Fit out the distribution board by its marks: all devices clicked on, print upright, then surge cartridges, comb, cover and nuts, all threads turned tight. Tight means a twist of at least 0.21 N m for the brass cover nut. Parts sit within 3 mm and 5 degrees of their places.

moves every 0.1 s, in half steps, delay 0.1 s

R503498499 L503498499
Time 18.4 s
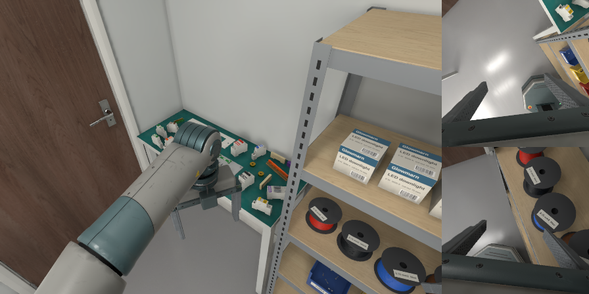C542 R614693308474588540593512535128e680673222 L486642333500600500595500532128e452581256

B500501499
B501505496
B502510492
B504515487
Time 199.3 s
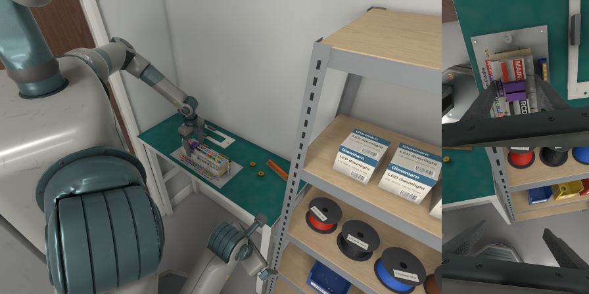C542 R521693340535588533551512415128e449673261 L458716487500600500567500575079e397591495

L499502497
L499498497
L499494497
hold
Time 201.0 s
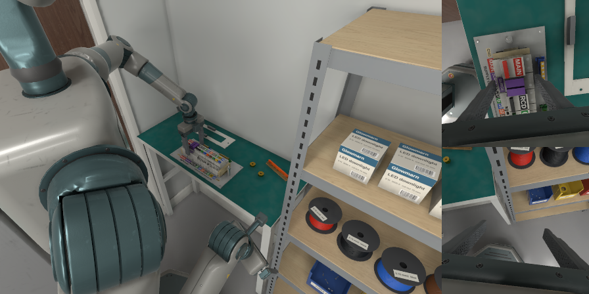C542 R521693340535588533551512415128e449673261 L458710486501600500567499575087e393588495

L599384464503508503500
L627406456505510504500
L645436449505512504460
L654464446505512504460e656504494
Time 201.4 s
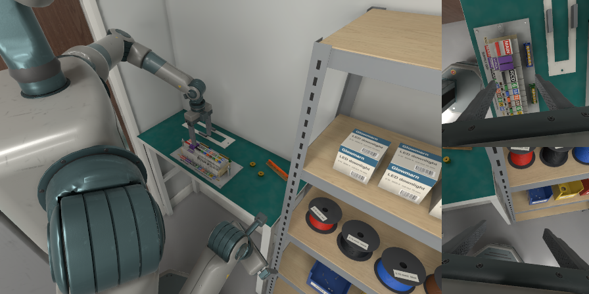C542 R521693340535588533551512415128e449673261 L474691481499600502570499572087e405583497

L657484445505512504460e671506482
L657494445505512504474e673514471
L657508445505514504500e674520458
L657522445506514502500
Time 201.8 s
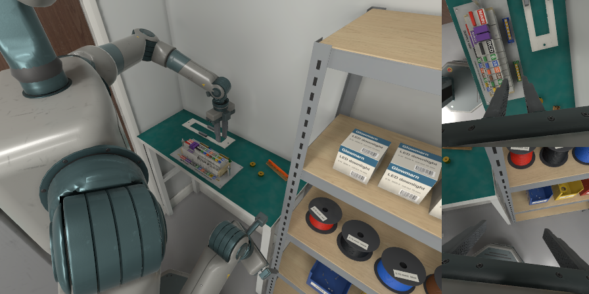C542 R521693340535588533551512415128e449673261 L498689474497600505574500567023e431584493

L658540443506514502500
L660558444506512502500
L660572444506512502500
L660580444507512503500
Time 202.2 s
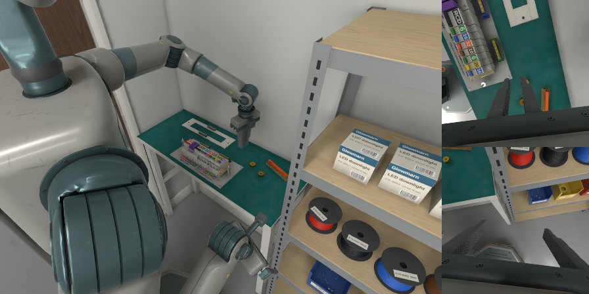C542 R521693340535588533551512415128e449673261 L520694467495600507578500562023e451589486

L654580446507512503500
L647576450506512502500
L623564456504510501500
L591548468504508500500
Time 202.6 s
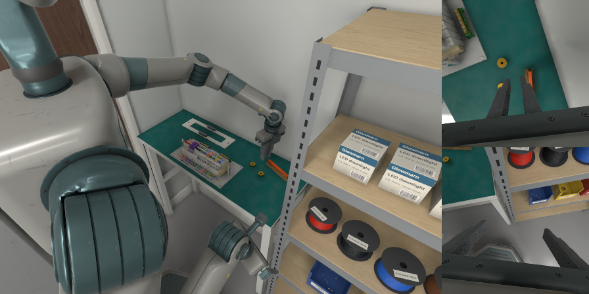C542 R521693340535588533551512415128e449673261 L548708458492599510583501556023e480603460

L557530479
hold
hold
hold
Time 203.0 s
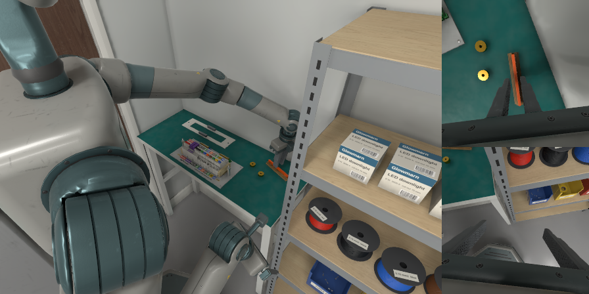C542 R521693340535588533551512415128e448673261 L557713454492599512584500554023e486607450

hold
L498500499500500500500
hold
L498498499
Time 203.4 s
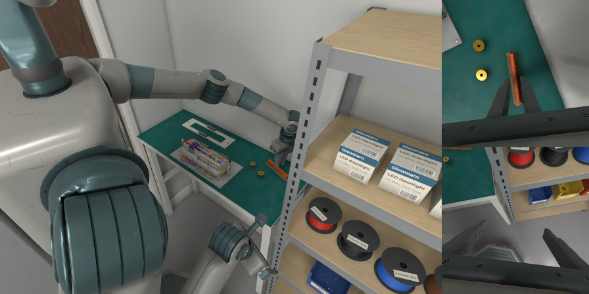C542 R521693340535588533551512415128e448673261 L557713454493599512584500554023e487607450

hold
L498500499
L498508499500502500500
L496514499
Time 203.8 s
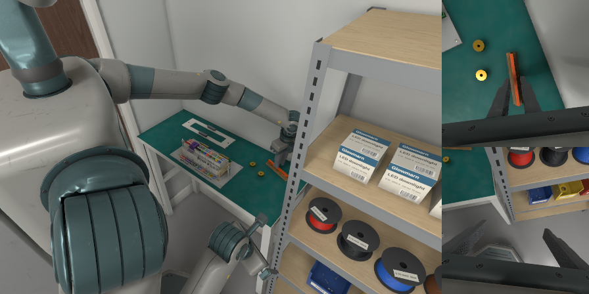C542 R521693340535588533551512415128e448673261 L558714454492599512584500554023e487608449

L496516499
L498514499
L497510501
L498508499
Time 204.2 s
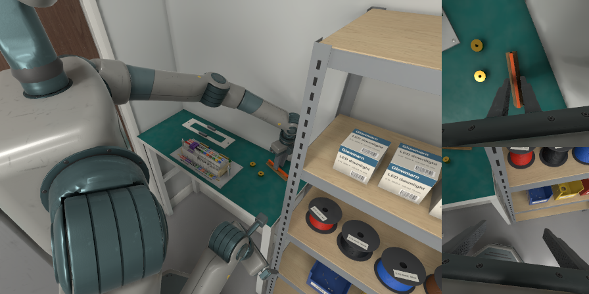C542 R521693340535588533551512415128e449673261 L557716454492599512584500553023e487609448

hold
hold
hold
L498498499500500500477
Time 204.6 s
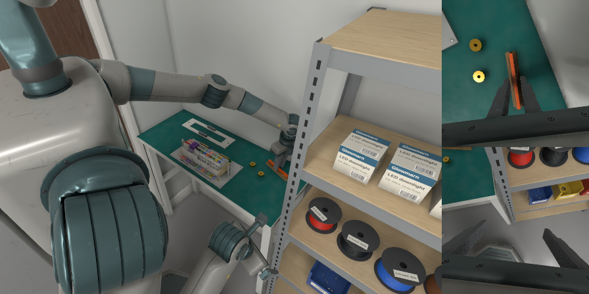C542 R521693340535588533551512415128e449673261 L557717454492599512584500554023e487610447

hold
hold
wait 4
L496496499
L496496500
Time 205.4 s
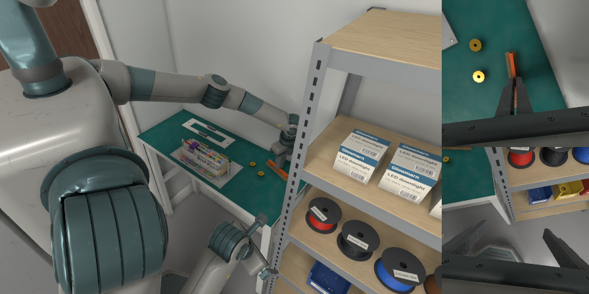C542 R521693340535588533551512415128e449673261 L558717454492599512584500554006e487610447

hold
hold
hold
hold
L496484499
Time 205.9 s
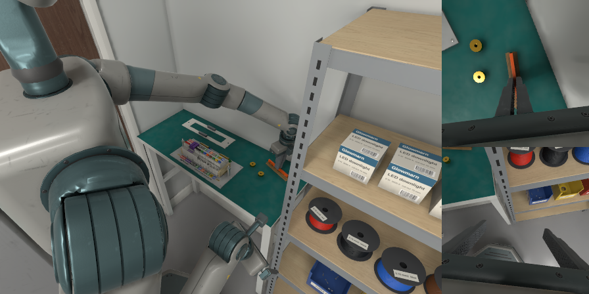C542 R521693340535588533551512415128e449673261 L557717455492599512584500554006e487610447

L496464500
L485430501501498498500
L470402501503498497500
L444392502507494494500
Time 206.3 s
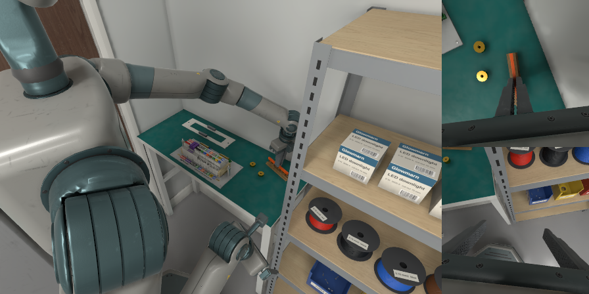C542 R522693340535588533551512415128e448673261 L557711455493599512584499554006e486607451

L418396502507492492500
L392412504511490489500
L364436505514488486500
L342458505516486485500e390456596
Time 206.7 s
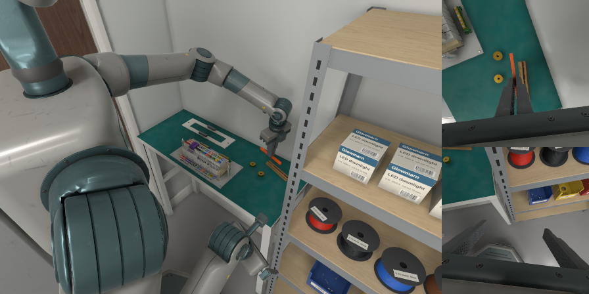C542 R521693340535588533551512415128e448673261 L545696455498598517582492557006e476594468

L330478505517484483500e382472586
L325488505518484481500e380486575
L323496505516484480500e378500564
L325496505517484478500
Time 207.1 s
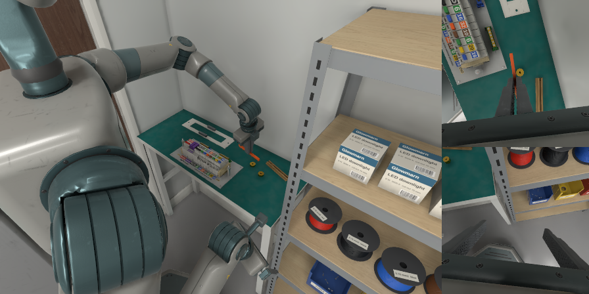C542 R521693340535588533551512415128e449673261 L516692457507596528575476562006e452588485

L325496505517484478500
L330502503517484478500
L337514503517484478500
L356536502513486481500e399548514
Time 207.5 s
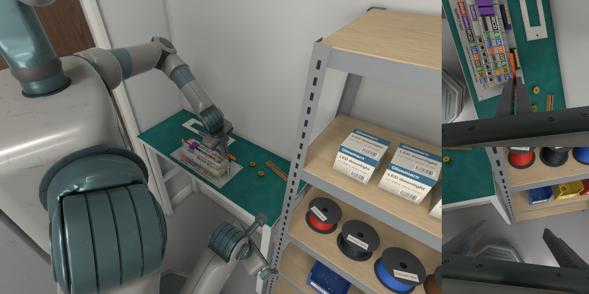C542 R521693340535588533551512415128e449673261 L489693458516591538566462565006e432592492

L386562502512490485500e427556503
L421574500508494490500e457552495
L456568498
L480548497
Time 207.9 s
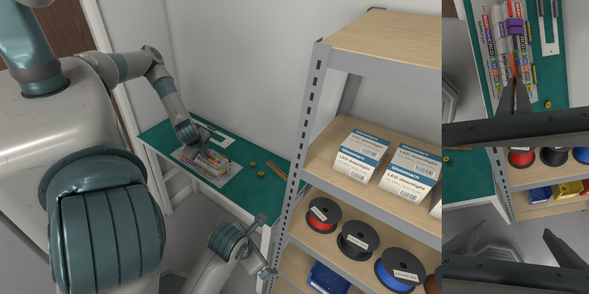C542 R521693340535588533551512415128e449673261 L475702459520588543560455566006e423599492

L493526497
hold
hold
hold
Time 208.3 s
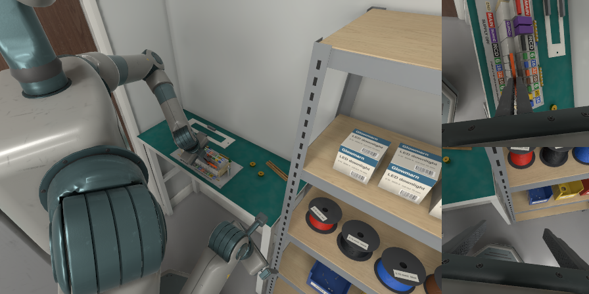C542 R521693340535588533551512415128e449673261 L473706459520588543560454566006e422603491

hold
L501498498
hold
L503498497
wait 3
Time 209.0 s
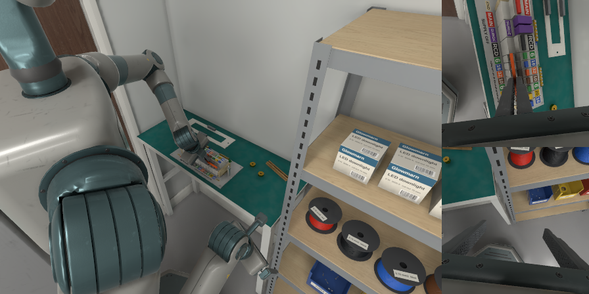C542 R521693340535588533551512415128e449673261 L473707458520588543560454566006e423603491

hold
L501504496501498498500
L501510496
L501514496
L501514498
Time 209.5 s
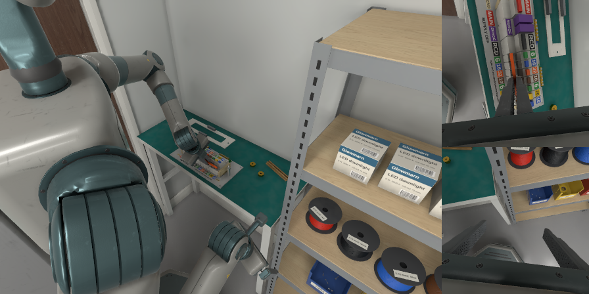C542 R521693340535588533551512415128e449673261 L474708458520588544559454566006e423604490

L501512498
L500510500
L500508500
L500508500
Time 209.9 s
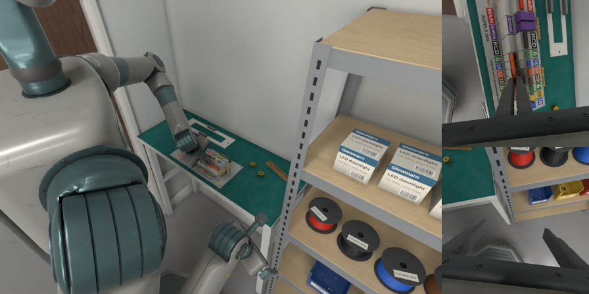C542 R521693340535588533551512415128e449673261 L474710459520588544559453566006e423605490

hold
hold
hold
L499500497500500500510
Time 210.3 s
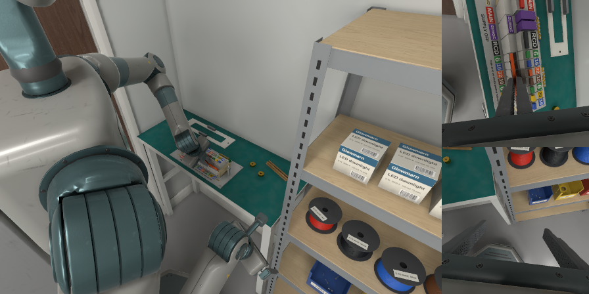C542 R521693340535588533551512415128e449673261 L474711459521588544559453566006e424605490

L499500497500500500504
L501498498
L501492498
L499484497
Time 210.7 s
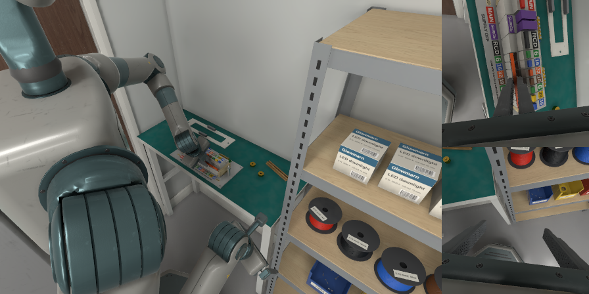C542 R521693340535588533551512415128e449673261 L474711459520588544559453566009e424606490

L499476497
L499472497497500501500
L499476497487500506500
L498482499476502512500
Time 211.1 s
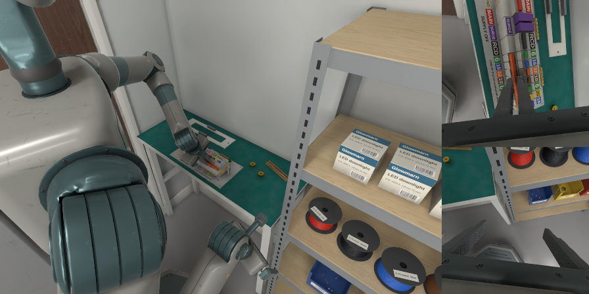C542 R521693340535588533551512415128e449673261 L474707459520588542559455567009e422603491

L498488499466502517500
L501490498461502520500e477436521
L501492498458502521500e483440517
L501492496458502521491e488444515
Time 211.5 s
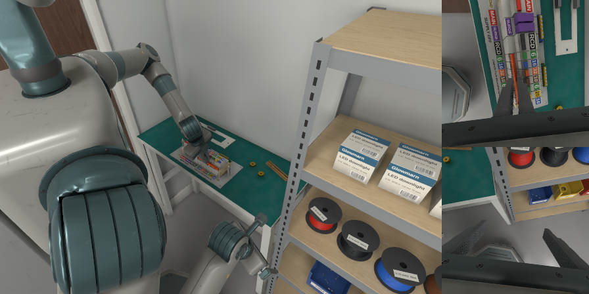C542 R521693340535588533551512415128e449673261 L474706459511596524564475573009e419594494

L501492496459502519500e489454511
L501492496460502517500e497460507
L501492496470502512500e495470507
hold
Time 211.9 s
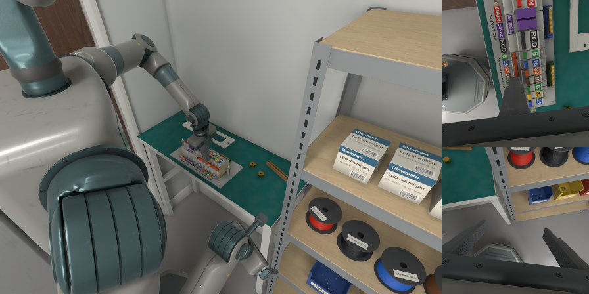C542 R521693340535588533551512415128e449673261 L474705459501600503566497575000e417587495

hold
hold
hold
hold
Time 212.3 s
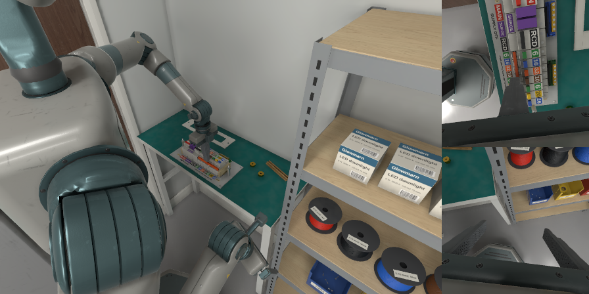C542 R521693340535588533551512415128e449673261 L474705459500600500566500575000e417587496

hold
hold
hold
hold
